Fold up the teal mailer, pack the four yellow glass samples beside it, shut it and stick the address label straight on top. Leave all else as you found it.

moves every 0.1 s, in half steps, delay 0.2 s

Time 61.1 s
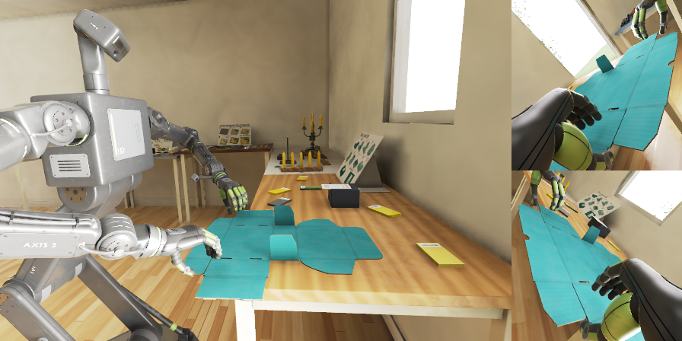C510 R466585396533590530565456562047t515516624i521578626m504578625r488578622l473580609e381524322 L476586489525590463451544575047t515484624i521422626m504422625r488422622l473420609e415519580

hold
hold
hold
L499498502
R500498504 L499498497
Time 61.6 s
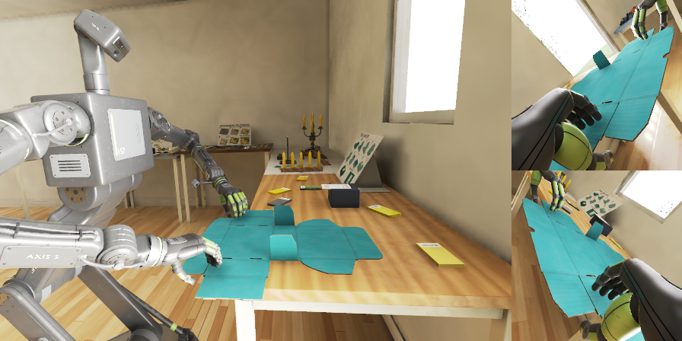C510 R466587396532590530565456562047t515516624i521578626m504578625r488578622l473580609e382525322 L477588489525590464451544575047t515484624i521422626m504422625r488422622l473420609e416521580

R501498517 L498498485
R503498525 L497498475
R503496523499500502500 L498496476502500501500
R503490518497500505500 L500490481505500503500e504514493
R503484514492500509500 L498482487509500508500e511500497
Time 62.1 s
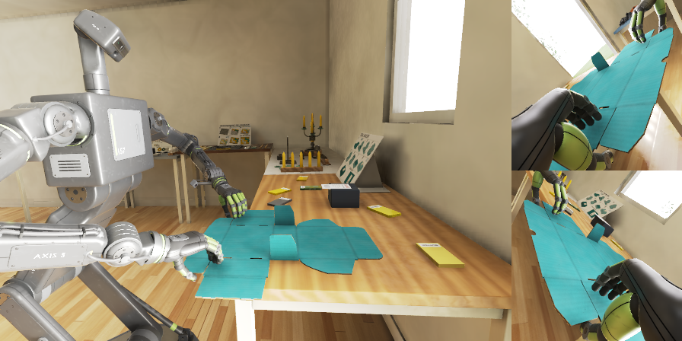C510 R467587400532590530565457562047t515516624i521578626m504578625r488578622l473580609e380532325 L476588485524590464450543575048t515484624i521422626m504422625r488422622l473420609e414526578

R505476510487500513500 L502476489513500510500
R506468513487500513500 L502470485515500509500
R506464518489500510500 L501464479514500508500
R504464521491500506500t502503501 L498464476510500506500t502497500
R505466526494500506500t503503501 L496466472506500506500t503496500
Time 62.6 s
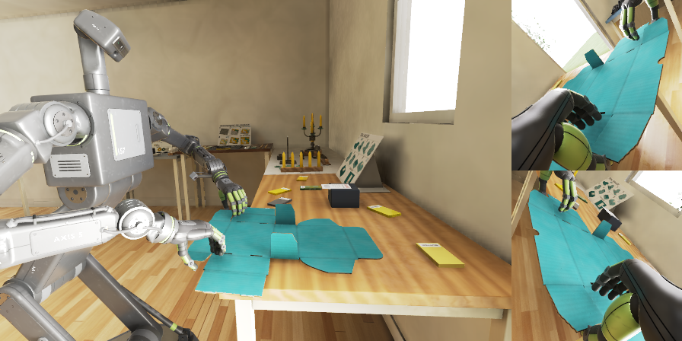C510 R467581404522595521569470566049t513514624i521578626m504578625r488578622l473580609e383538329 L476582481517595475447530580050t513486624i521422626m504422625r488422622l473420609e418527577

R504468535494500506500 L496470465506500506500
R506472541494500506500t502503500 L497472458507500504500
R507478546493500508500 L497478454509500505500
R508486549493500508500 L497486451509500505500t501498500
R506494552494500506500 L496496449509500505500
